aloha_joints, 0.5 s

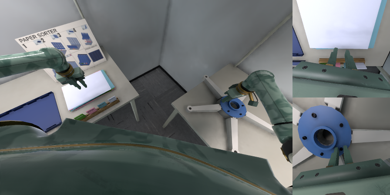R joints 34 45 -27 78 86 -110 -160, 473 -427 66, 0 -1 -100, -44 90 0, 16. L joints 68 82 -87 107 102 -80 -98, 366 454 128, 0 0 -100, 53 -85 0, 24. Torso joints 380. Base. Camera 114 12 617, 45 9 -89, 19 -98 0
[1.185, 1.437, -1.523, 1.866, 1.774, -1.402, -1.717, 0.22, 0.589, 0.783, -0.476, 1.358, 1.498, -1.928, -2.800, 0.14, 0.380, 0.000, 0.000, 0.000]

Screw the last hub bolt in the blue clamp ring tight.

[1.185, 1.437, -1.523, 1.866, 1.774, -1.402, -1.717, 0.22, 0.590, 0.783, -0.480, 1.359, 1.498, -1.926, -2.853, 0.00, 0.380, 0.000, 0.000, 0.000]
